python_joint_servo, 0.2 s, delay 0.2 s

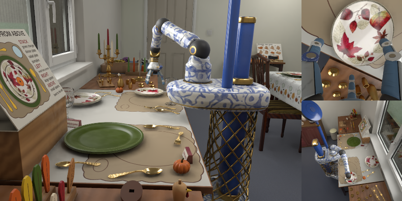R joints 50 63 -31 69 38 64 -92, 303 -509 82, 6 12 -99, 100 6 7, 142, tips 0 -82 147, 70 41 147, -71 41 147. Torso joints 558. Base. Camera 318 1464 457, 0 -97 -25, -100 0 2
arm.servo_j([0.879, 1.100, -0.546, 1.203, 0.665, 1.110, -1.603])
arm.gripper.move(0.142)
arm.move_thumb(0.000, -0.082, 0.147)
arm.move_index(0.070, 0.041, 0.147)
arm.move_middle(-0.071, 0.041, 0.147)
torso.move(0.558)
base.move(0.000, 0.000, 0.000)

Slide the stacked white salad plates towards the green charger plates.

arm.servo_j([0.892, 1.116, -0.542, 1.186, 0.667, 1.112, -1.601])
arm.move_thumb(0.000, -0.081, 0.147)
arm.move_middle(-0.071, 0.041, 0.146)
